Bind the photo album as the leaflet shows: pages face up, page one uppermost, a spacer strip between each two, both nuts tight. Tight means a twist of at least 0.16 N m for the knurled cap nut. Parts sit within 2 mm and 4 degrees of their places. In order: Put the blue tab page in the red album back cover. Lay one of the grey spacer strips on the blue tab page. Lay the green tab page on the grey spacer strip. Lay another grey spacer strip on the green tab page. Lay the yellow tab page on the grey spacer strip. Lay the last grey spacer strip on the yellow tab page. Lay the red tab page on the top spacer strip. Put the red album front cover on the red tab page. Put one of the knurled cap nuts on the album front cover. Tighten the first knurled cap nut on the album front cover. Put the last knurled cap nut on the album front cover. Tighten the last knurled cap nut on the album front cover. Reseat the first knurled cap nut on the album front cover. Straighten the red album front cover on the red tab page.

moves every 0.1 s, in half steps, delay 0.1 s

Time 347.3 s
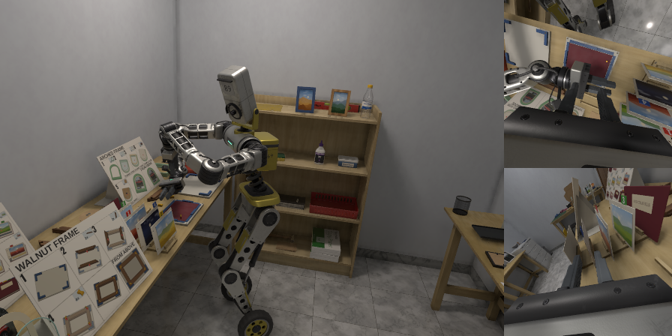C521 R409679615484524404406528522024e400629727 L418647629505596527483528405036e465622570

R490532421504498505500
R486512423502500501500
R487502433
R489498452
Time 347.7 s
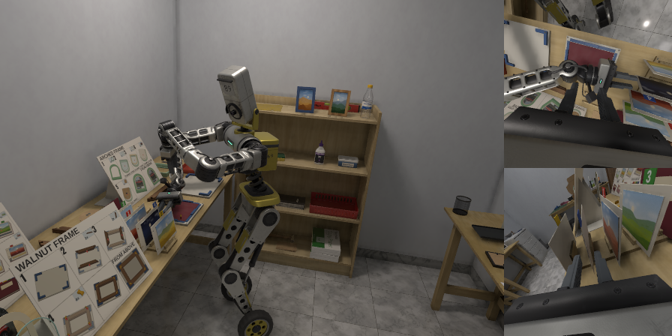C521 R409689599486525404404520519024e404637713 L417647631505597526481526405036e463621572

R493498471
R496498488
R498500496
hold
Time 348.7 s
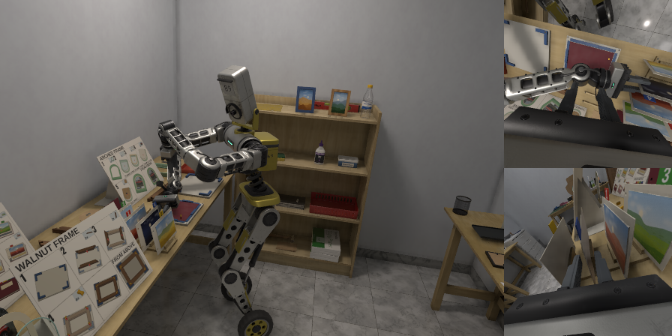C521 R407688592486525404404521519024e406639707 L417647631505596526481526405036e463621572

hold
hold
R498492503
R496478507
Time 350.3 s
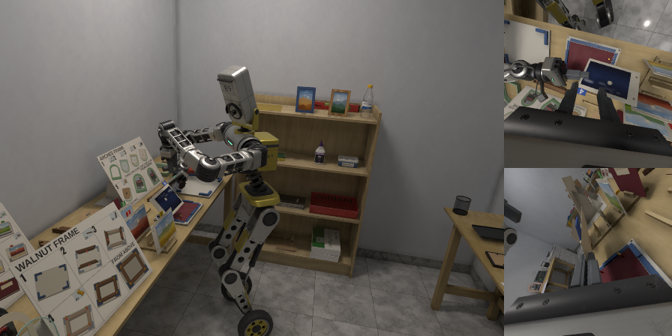C521 R413680639497521402427567517003e409644761 L417647631505596526481526405036e463621572

R512508539500504464500
R511510534500504464500
R509512533502504465500
R510510531503504463500
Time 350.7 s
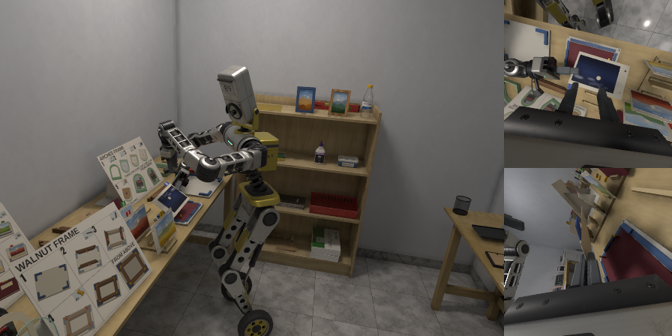C521 R416682650501522402451585519003e418651772 L417647631505596526481526405036e463621572

R512508532503504463500
R512508532502504465500
R509510533502504465500
R509510533502504465500
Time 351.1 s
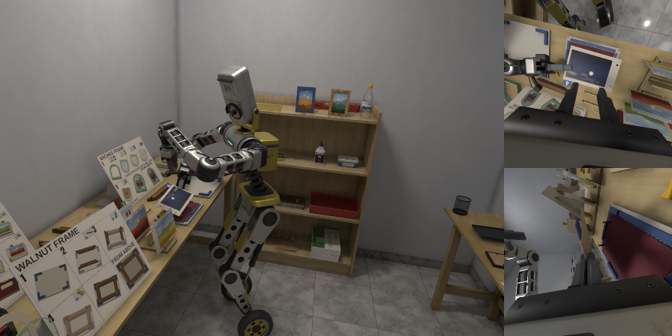C521 R418684657504524403477595522003e425653779 L417647631505596526481526405036e463621572

R509510530501504467500
R510512528501504469500
R508516520501502477500
R503518509501502488500
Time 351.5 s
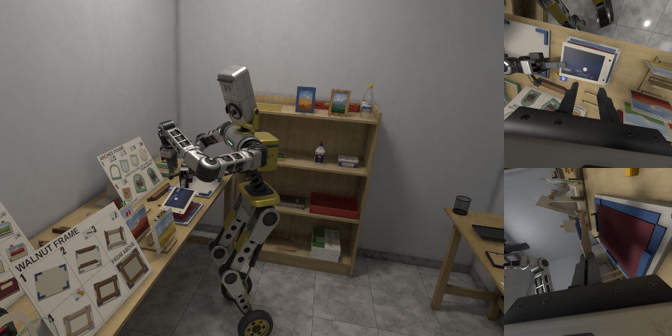C521 R420687664507524403502597524003e431654784 L417647631505596526481526405036e463621572

R499516502
hold
hold
hold
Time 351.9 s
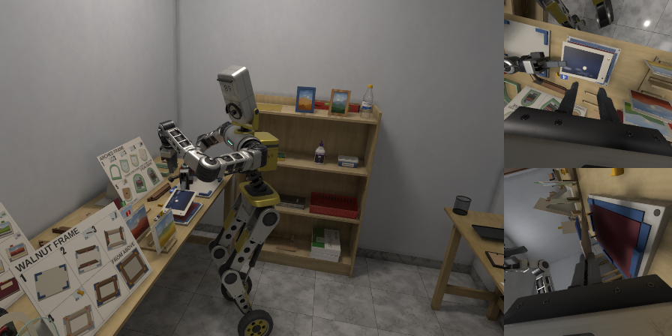C521 R420690664507523403505597524003e433655785 L417647631505596526481526405036e463621572

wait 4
R503504499
R503508499
R500514500
R500518500
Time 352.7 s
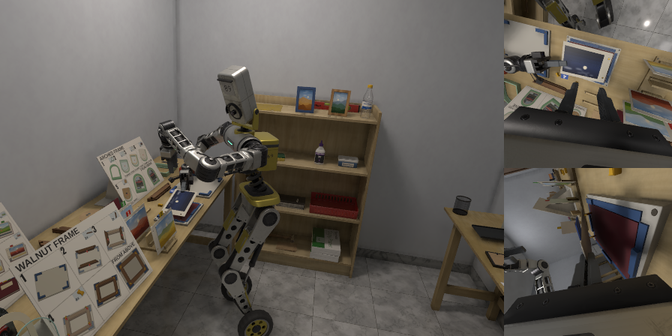C521 R421691664507523403505597524003e433656785 L417647631505596526481526405036e463621572

R500522500
R500522500
R500516500
R500510500
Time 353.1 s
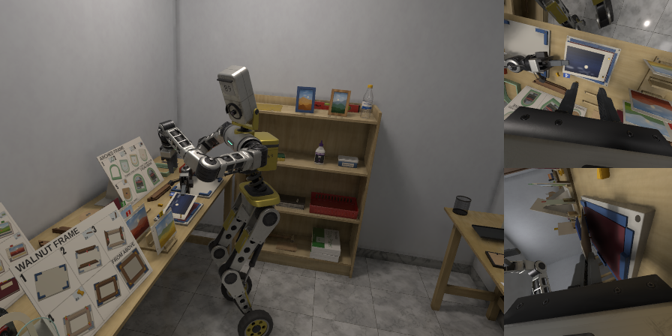C521 R420695664507523403505597524003e435659784 L417647631505596526481526405036e463621572

hold
hold
hold
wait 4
R500500500500500500521
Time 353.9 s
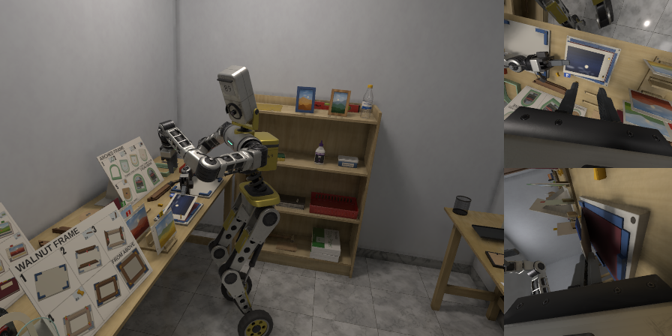C521 R421696664507523403505597524003e435660783 L417647631505596526481526405036e463621572

hold
hold
hold
R502502501503500499500
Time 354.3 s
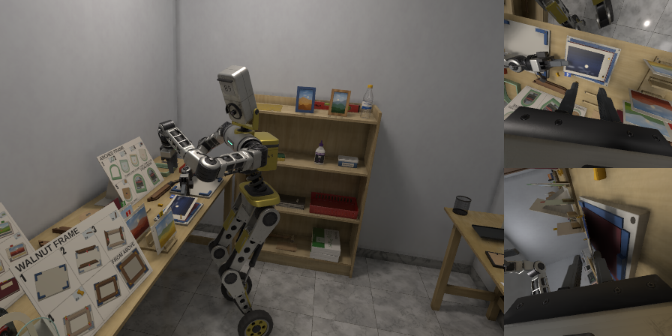C521 R421696664507523403505597524024e435660783 L417647631505596526481526405036e463621572

R501504503508498498500
R503508507517498497500
R504512512525500495500e456444497
R502514518524502497500e466448501
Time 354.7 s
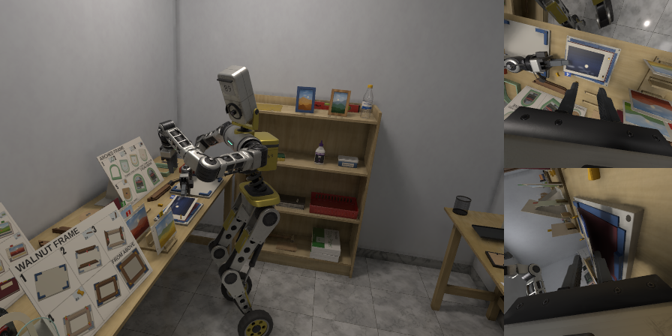C521 R421698665508532406506594533024e431656783 L417647631505596526481526405036e463621572

R502510523514500497500
R505506525507500497500
R505500525
R505486525
